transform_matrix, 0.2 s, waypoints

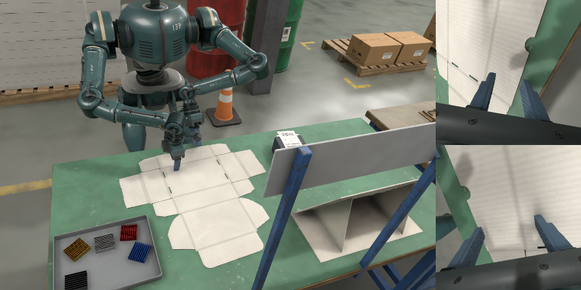R 448 -43 803, -19 -1 -98, 98 4 -19, 79. L 388 75 811, 59 3 -81, -81 -5 -59, 40. Base. Camera 1344 -278 1679, -69 32 -65, 36 93 9
right matrix: -0.039 0.982 -0.185 0.448 0.999 0.038 -0.008 -0.043 0.000 -0.185 -0.983 0.803; gripper: 0.079
left matrix: 0.056 -0.808 0.586 0.388 -0.998 -0.045 0.032 0.075 0.001 -0.587 -0.810 0.811; gripper: 0.040
base: 0.000 0.000 0.000

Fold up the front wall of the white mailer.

right matrix: -0.039 0.993 -0.107 0.443 0.999 0.040 0.002 -0.044 0.006 -0.107 -0.994 0.809; gripper: 0.102
left matrix: 0.047 -0.810 0.585 0.387 -0.999 -0.033 0.034 0.076 -0.008 -0.586 -0.811 0.811
